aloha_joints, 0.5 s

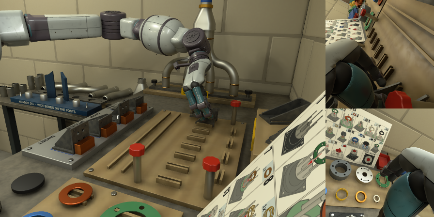R joints 137 34 -72 100 71 -97 62, 774 -60 322, 0 0 -100, 100 -1 0, 119, tips 21 -14 152, 30 130 154, 6 130 155. L joints -37 102 63 79 136 -49 -97, 786 613 43, 47 9 -88, -33 94 -8, 14, tips 22 -40 153, 30 -75 154, 6 -75 154. Torso joints 323. Base. Camera 1165 31 295, -66 68 -33, 71 70 2
[-0.648, 1.788, 1.099, 1.374, 2.382, -0.858, -1.701, 0.12, 0.022, -0.040, 0.153, 0.030, -0.075, 0.154, 0.006, -0.075, 0.154, 2.385, 0.597, -1.257, 1.754, 1.234, -1.697, 1.091, 1.00, 0.021, -0.014, 0.152, 0.030, 0.130, 0.154, 0.006, 0.130, 0.155, 0.323, 0.000, 0.000, 0.000]

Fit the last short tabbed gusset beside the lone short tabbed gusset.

[-0.647, 1.786, 1.099, 1.378, 2.379, -0.856, -1.699, 0.04, 0.022, -0.044, 0.153, 0.030, -0.069, 0.154, 0.006, -0.070, 0.154, 2.385, 0.597, -1.257, 1.754, 1.234, -1.697, 1.091, 1.00, 0.021, -0.014, 0.152, 0.030, 0.130, 0.154, 0.006, 0.130, 0.155, 0.323, 0.000, 0.000, 0.000]
